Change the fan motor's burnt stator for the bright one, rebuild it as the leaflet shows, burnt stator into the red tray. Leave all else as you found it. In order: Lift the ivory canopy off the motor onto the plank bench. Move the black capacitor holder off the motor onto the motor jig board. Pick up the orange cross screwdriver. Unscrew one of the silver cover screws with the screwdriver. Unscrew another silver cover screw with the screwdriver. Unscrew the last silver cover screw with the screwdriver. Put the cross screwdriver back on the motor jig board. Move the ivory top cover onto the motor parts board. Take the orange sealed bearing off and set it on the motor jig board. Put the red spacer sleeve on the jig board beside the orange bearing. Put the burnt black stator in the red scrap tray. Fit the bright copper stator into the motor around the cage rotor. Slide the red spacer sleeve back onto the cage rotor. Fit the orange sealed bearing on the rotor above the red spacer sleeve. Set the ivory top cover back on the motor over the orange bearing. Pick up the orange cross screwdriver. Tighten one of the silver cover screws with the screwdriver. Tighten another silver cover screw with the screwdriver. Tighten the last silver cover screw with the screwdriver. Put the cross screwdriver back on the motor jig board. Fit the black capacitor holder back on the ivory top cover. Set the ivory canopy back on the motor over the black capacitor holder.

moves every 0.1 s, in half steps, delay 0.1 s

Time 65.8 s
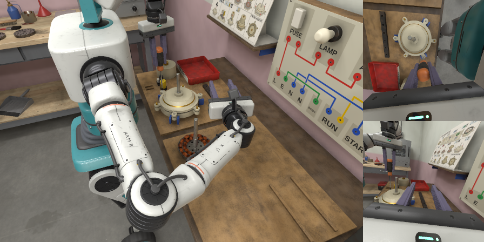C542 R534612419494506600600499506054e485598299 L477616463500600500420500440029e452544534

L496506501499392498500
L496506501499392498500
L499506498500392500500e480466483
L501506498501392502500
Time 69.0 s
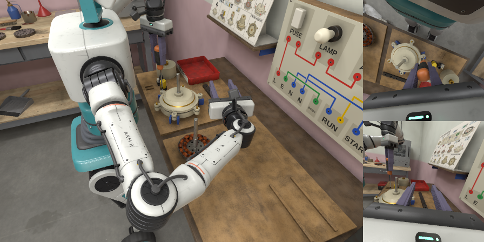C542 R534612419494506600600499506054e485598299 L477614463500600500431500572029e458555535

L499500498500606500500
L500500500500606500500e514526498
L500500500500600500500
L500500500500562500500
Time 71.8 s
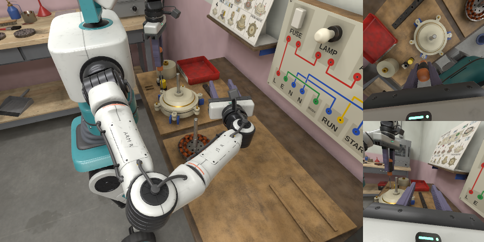C542 R534612419494506600600499506054e485598299 L477616463500600500489500401029e448536531

L500506500500392500500e477464480
L500506500500392500500
L500506500500392500500e475460472
L500506500500392500500
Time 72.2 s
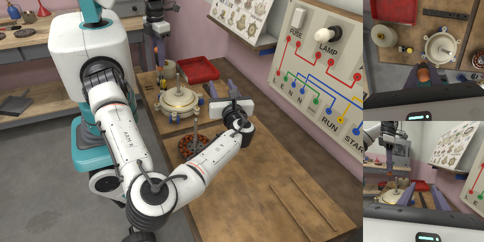C542 R534612419494506600600499506054e485598299 L477616463500600500564500423029e442529527

L499504498502400499500
L499498498502436499500
L500492500500484500500e497504505
L500490500500540500500e515528529
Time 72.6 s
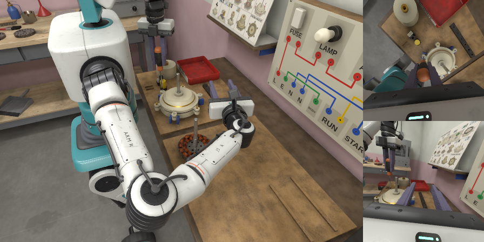C542 R534613419494506600600499506054e485598300 L477616463500600501598500479029e438522521

L500496500500584500500e525536534
L500500500500602500500
L498500501500606500500
L499500502500606500500e523536522
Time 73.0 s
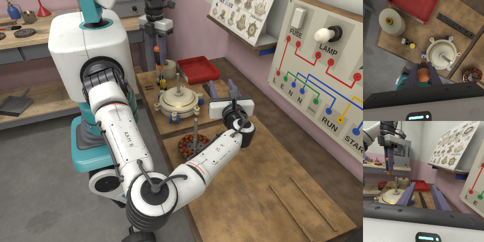C542 R534612419494506600600499506054e485598299 L477614463500600500575500434029e443529527

L501500502500606500500
L501500502500606500500e523534514
L502500501501606502500
L501500502500606500500e521532508
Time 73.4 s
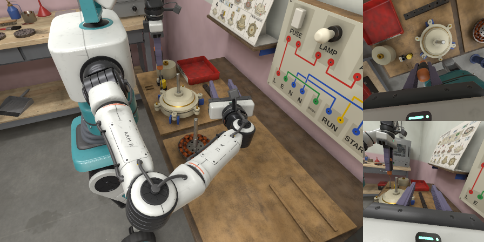C542 R534612419494506600600499506054e485598299 L477614463500600500504500400029e448537532

L502500499500606500500
L499500496502606499500
L499500498502606499500e521530506
L500500500500606500500
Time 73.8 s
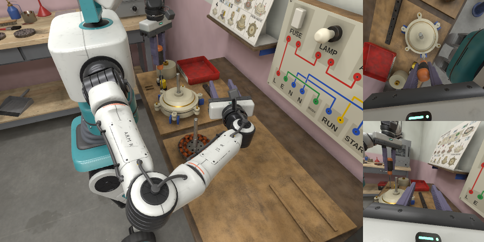C542 R534612419494506600600499506054e485598299 L477614463500600500438500421029e453545534

L500500500500606500500e512522505
L500500500500606500500e509516502
L500500500500606500500
L502500499500606500500e517528501
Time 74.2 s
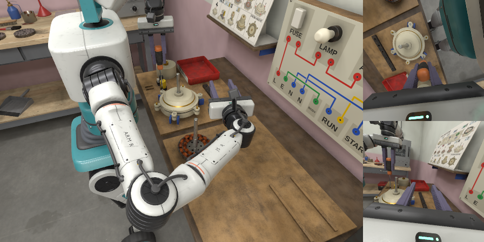C542 R534612419494506600600499506054e485598299 L477614463500600500400500500029e456550535

L502500499500606500500
L500500500500606500500
L500500500500606500500e516530499
L499500498502606499500
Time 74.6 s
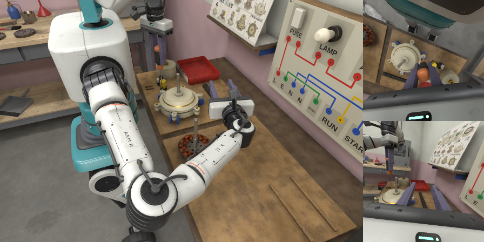C542 R534612419494506600600499506054e485598299 L477614463500600500431500572029e460557535

L500500500500606500500e515526495
L500500500500606500500
L500500500500598500500e519540494
L499506498500562500500
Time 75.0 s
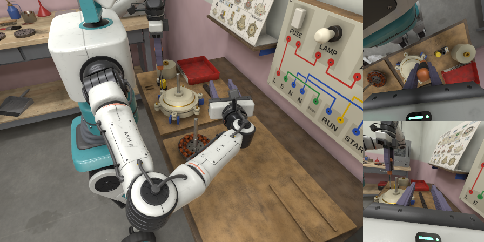C542 R534612419494506600600499506054e485597300 L478614463500600500494500600029e463563535

L499512498500514500500
L498510501500460500500
L501506502500416500500
L500504500500398500500
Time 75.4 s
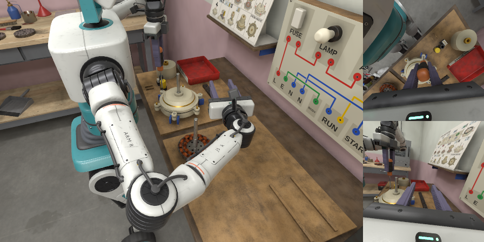C542 R534612419494506600600499506054e485598299 L477616463500600500525500597029e465567534

L500504500500394500500e485468505
L500504500500394500500
L501504502500394500500
L500504500500392500500e484470501
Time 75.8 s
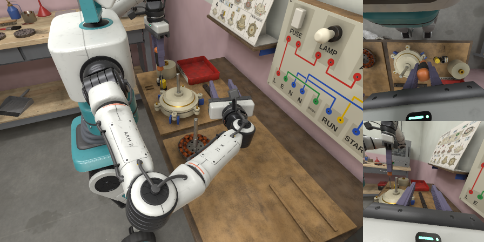C542 R534612419494506600600499506054e485598300 L477616463500600500453500588029e462561535

L500504500500392500500
L500504500500394500500
L500504500500394500500e483468499
L500504500500392500500
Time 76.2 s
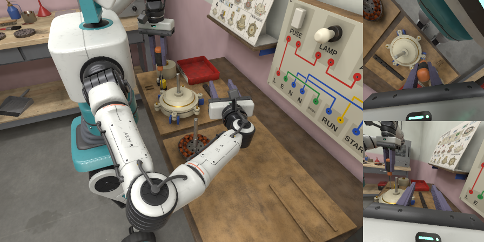C542 R534612419494506600600499506054e485598299 L477616463500600500402500519029e459555535

L500506500500392500500
L500506500500394500500e482470497
L498506501499394498500
L498506501499392498500
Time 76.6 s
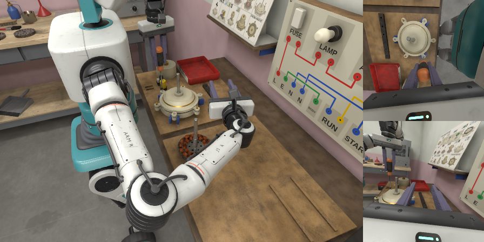C542 R534612419494506600600499506054e485598299 L477616463500600501418500443029e455548534

L501506502498392501500e477468494
L501506502498394501500
L500506500500394500500
L500506500500392500500e481466485
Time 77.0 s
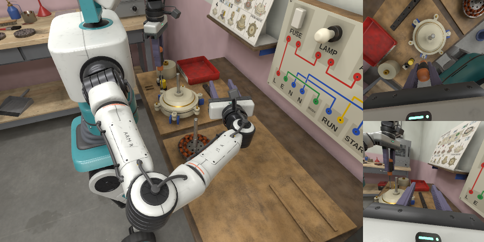C542 R534612419494506600600499506054e485598299 L477616463500600500483500401029e450541533

L500506500500392500500
L496506501499394498500
L500506500500394500500e475464480
L499506498500392500500
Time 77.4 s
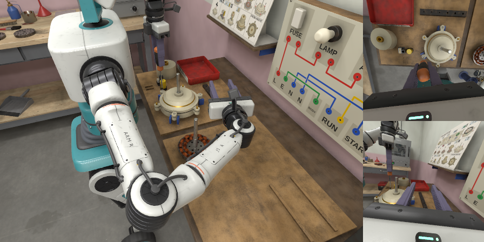C542 R534612419494506600600499506054e485598300 L477615463500600500558500419029e446534530

L500506500500392500500
L500506500500394500500e476464474
L500506500500400500500
L500506500500436500500
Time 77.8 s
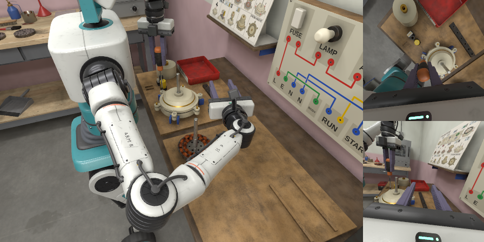C542 R534612419494506600600499506054e485598299 L477615463500600500597500475029e441526525

hold
hold
hold
L502494499
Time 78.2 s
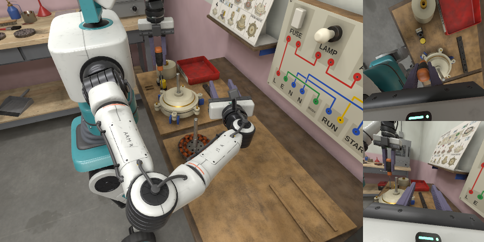C542 R534612419494506600600499506054e485598299 L477615463500600500599500512029e439524522

L502482501499502498500
L520466496499512498500
L541458492500524500500
L557468489501532502500
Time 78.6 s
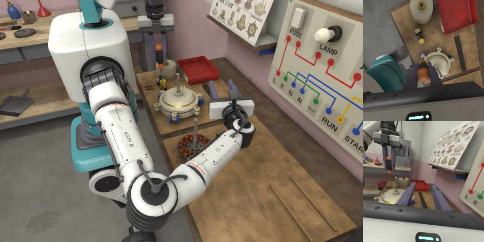C542 R534613419494506600600499506054e485598299 L478613463500600500600500510029e438524523

L562482490500534500500
L566492489500534500500e544512481
L566498489499536498500
L566500489499536498500
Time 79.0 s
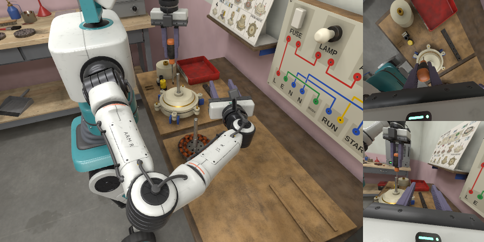C542 R534612419494506600600499506054e485598299 L492607460499600500598501483029e448526519

L565500487501534498500
L566506485502534499500
L566512489500536500500
L560520491499534498500
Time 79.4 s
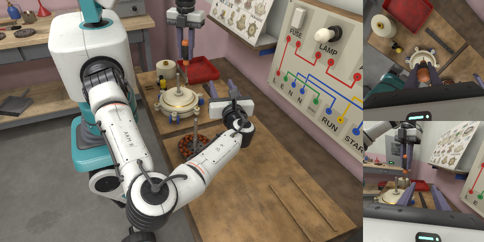C542 R534612419494506600600499506054e485598299 L505607457500600500592500460029e459532514

L555526490499532498500e536526479
L541524492499524498500e528520481
L526518495499522498500e518516491
L512510499499550498500e513518502
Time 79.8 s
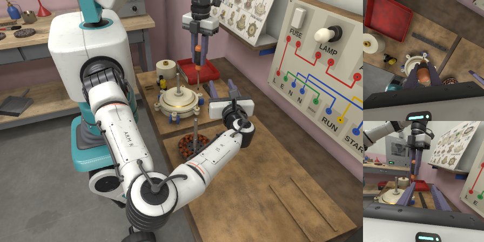C542 R534612419494506600600499506054e485597299 L518612455499600500578501437029e467538509

L504504499500584500500e513522509
L500500500500598500500
L501500502500600500500
L501502502500602500500e509522508
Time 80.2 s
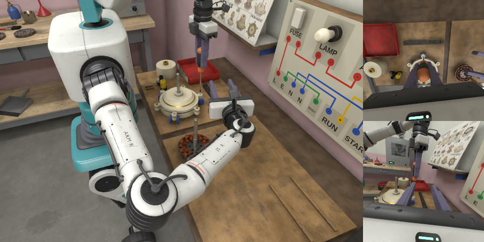C542 R534612419494506600600499506054e485597300 L520614454500600500543500410029e470542511

L500502500500602500500
L498500499502602499500
L498500499502602499500e510520505
L500500500500602500500
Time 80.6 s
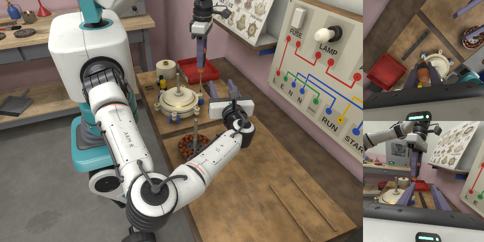C542 R534612419494506600600499506054e485598299 L520614454500600500459500409029e472548513

L500500500500602500500e509520503
L501502502500600500500
L500502500500602500500e507516502
L500502500500602500500
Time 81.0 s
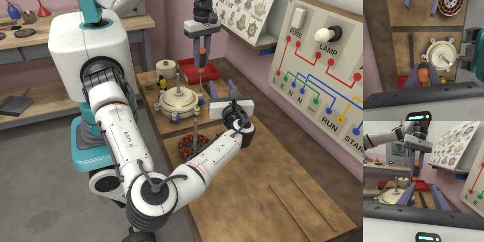C542 R534613419494506600600499506054e485598299 L520614455500600500411500455029e474553514

L502500499500602500500
L499502498502602499500e506516500
L500502500500602500500
L500500500500602500500
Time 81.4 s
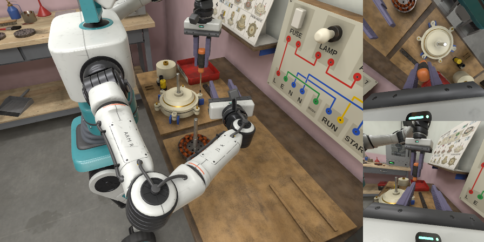C542 R534613419494506600600499506054e485598299 L520614454500600500408500539029e475557514

L500500500500600500500e504514501
L500502500500602500500
L500500500500602500500e504512501
L500502500500602500500
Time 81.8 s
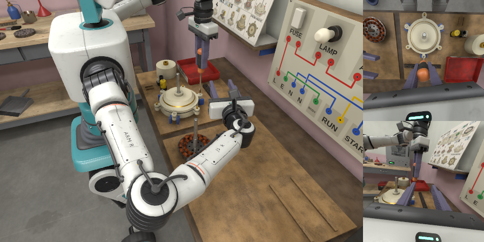C542 R534613419494506600600499506054e485598299 L520615455500600500452500588029e477560514

L500502500500594500500
L500500500500558500500
L502498499500522500500
hold
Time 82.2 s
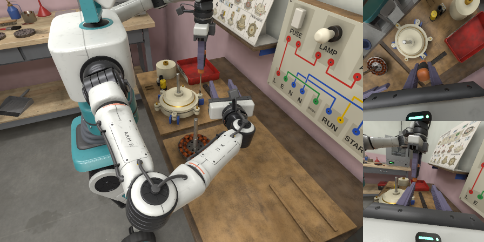C542 R534613419494506600600499506054e485598300 L520615455500600500523500597029e478563515

hold
L499510498
L496516499499492498500e496500507
L496512501499452498500e494494508
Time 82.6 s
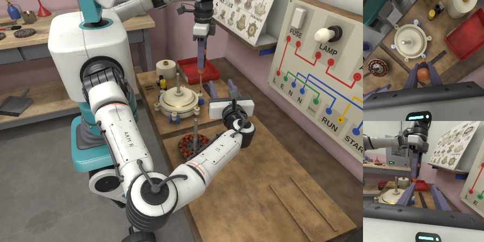C542 R534612419494506600600499506054e485598300 L520616454500600500525500597029e478564514

L501506502498412501500e495490504
L500506500498394501500
L501504502498390501500
L501504502498388501500e496484499
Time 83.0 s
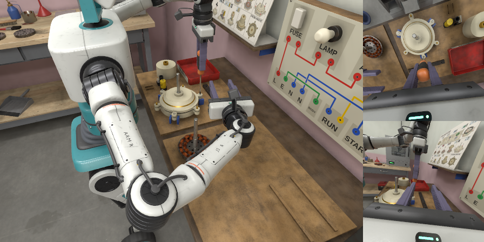C542 R534613419494506600600499506054e485598299 L520617455501600500472500596029e477562515

L501504502498386501500
L502504499501388502500
L501504498501390502500e493482498
L498504499500390500500
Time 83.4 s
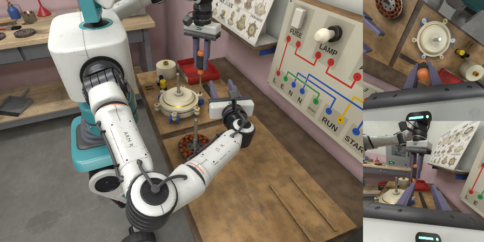C542 R534612419494506600600499506054e485598299 L520617455501600500415501553029e476559515

L496504501498388499500
L498504501498388501500e492482500
L500504500499390502500
L500504500499390502500e494478493
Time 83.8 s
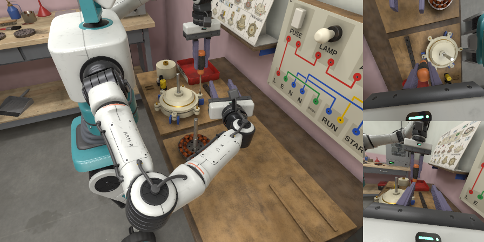C542 R534612419494506600600499506054e485598299 L520617455501600500407501463029e474554515

L498504501498388501500
L497504497500388500500
L497506497500390500500e493478492
L498506499498390501500
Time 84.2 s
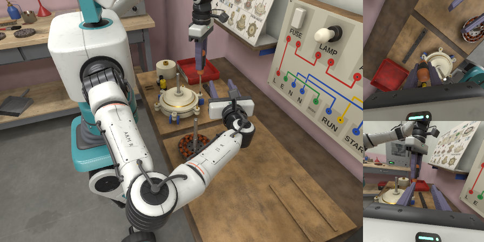C542 R534612419494506600600499506054e485598300 L519616455501600500465501406029e472550514

L498506501496390501500e491476490
L502506499497390503500
L501506498499388502500
L499506496500388500500e489474484
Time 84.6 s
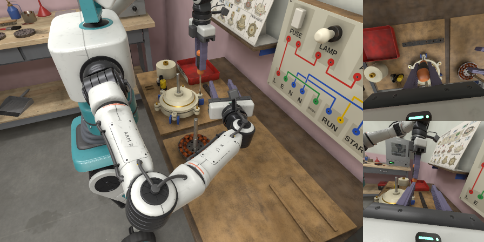C542 R534613419494506600600499506054e485598300 L519616455501600500545500411029e470544512

L499506496500390500500
L499506498498390501500e489472483
L499506498498396501500
L500506500498436501500
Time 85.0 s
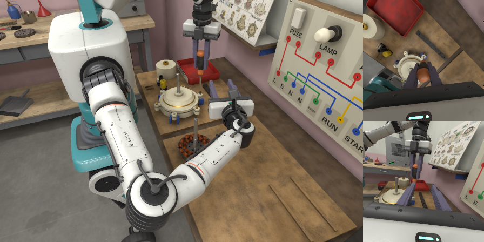C542 R534612419494506600600499506054e485598299 L519616455500600500596500473029e468538508

L499506498500478500500
hold
hold
L500498500498500501500
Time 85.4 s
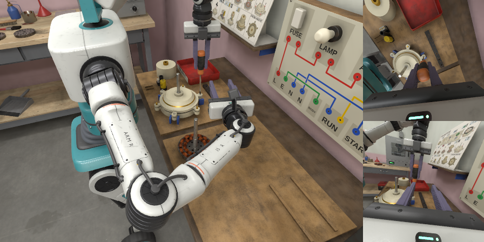C542 R534612419494506600600499506054e485598299 L519616455501600501600499502029e467536507

L500492500498506501500
L500492500498544501500
L498496501500584500500e508518514
L498498501502602499500
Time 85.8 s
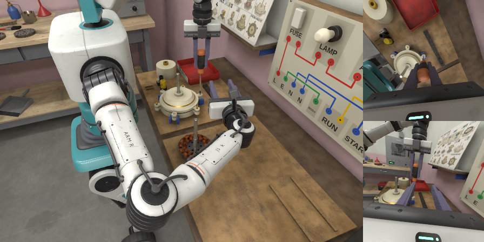C542 R534612419494506600600499506054e485598299 L519615454500600500599500488029e467537508

L500498500502606499500
L501500502500606500500e510524514
L501500502500606500500
L501500502500606500500
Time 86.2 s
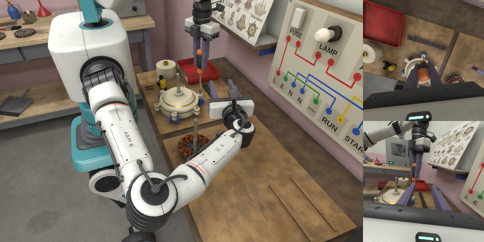C542 R534612419494506600600499506054e485598299 L519615455500600500561500421029e469543511

L500500500502606499500e510524507
L500500500502606499500
L500500500502606499500e508520506
L501500502500606500500
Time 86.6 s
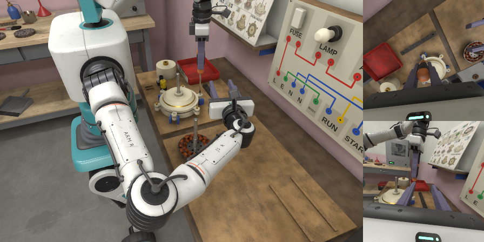C542 R534613419494506600600499506054e485598299 L519615455501600500485500401029e472548513

L501500502500606500500e509520503
L502500501500606500500
L501500498502606499500e508518500
L501500498502606499500
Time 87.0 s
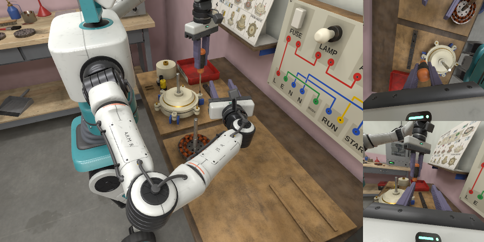C542 R534612419494506600600499506054e485598299 L519615455500600500425500434029e474553515

L499500498502608499500e506516500
L502500499500606500500
L500500500500606500500e505516503
L500500500500606500500
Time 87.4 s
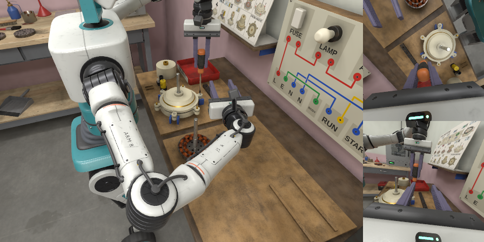C542 R534612419494506600600499506054e485598299 L520615455500600500402500519029e475557515

L500498500500606500500
L502500499500606500500e506512498
L499500498502606499500
L499500496502606499500
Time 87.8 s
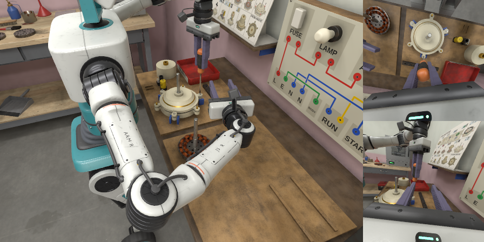C542 R534612419494506600600499506054e485598299 L520615455500600500437500578029e477561515

L499500498500600500500e502512501
L500506500500562500500
L500512500500514500500
L500510500500460500500
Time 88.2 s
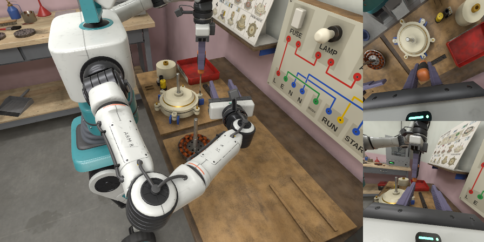C542 R534613419494506600600499506054e485598299 L520616454500600500509500600029e477563515

L501504502498416501500
L501504502498396501500e495488504
L501506502498392501500
L500506500500392500500
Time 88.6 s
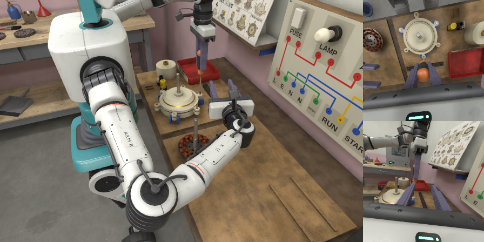C542 R534612419494506600600499506054e485598299 L520616455500600500460500592029e477562515

L498506501500392500500e494482500
L499506502498390501500
L498506501498390501500
L500506500499392502500e495484497
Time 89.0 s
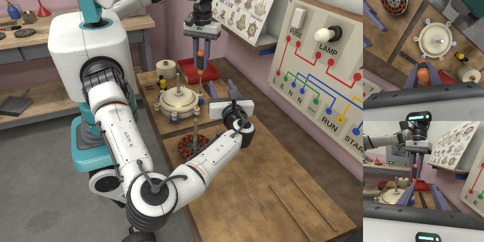C542 R534613419494506600600499506054e485598300 L520616455501600500410501544029e475559516

L500506500499392502500
L499506498501392502500
L498506499500392500500e494480495
L498506501498392501500
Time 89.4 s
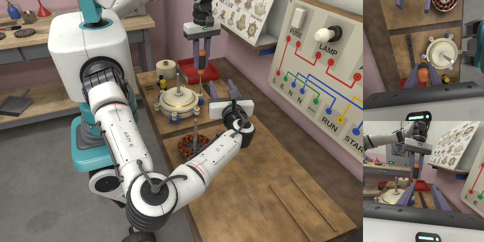C542 R534612419494506600600499506054e485598299 L520616455501600500410501456029e474555515

L498506499498390501500e493480496
L499506498499390502500
L499506498499392502500e491478492
L498506499498392501500
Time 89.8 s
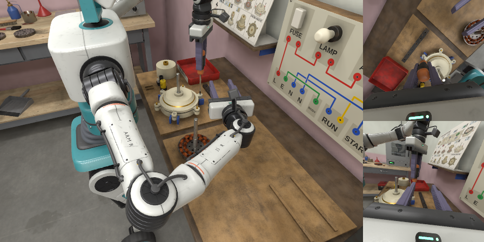C542 R534613419494506600600499506054e485598300 L520616455501600500470501405029e473550514

L499506498498392501500
L499506498498392501500e491478492
L499506498498392501500
L499506498498390501500e490474488
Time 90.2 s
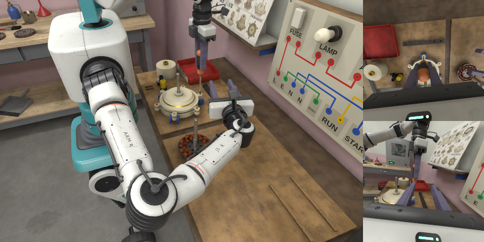C542 R534612419494506600600499506054e485598299 L519616455501600500548500412029e471545512

L499506498498390501500
L499506498498392501500
L499506498498400501500e489476483
L500498500498436501500
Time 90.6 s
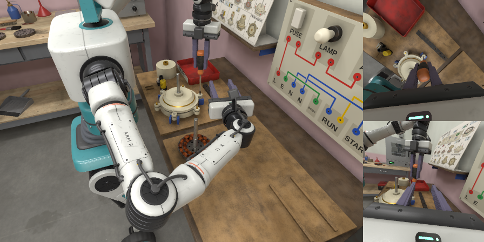C542 R534612419494506600600499506054e485598300 L519616455501600500597499474029e468540510

L499492498500484500500
L500490500500540500500
L500494500500584500500
L499500502500602500500e513524515
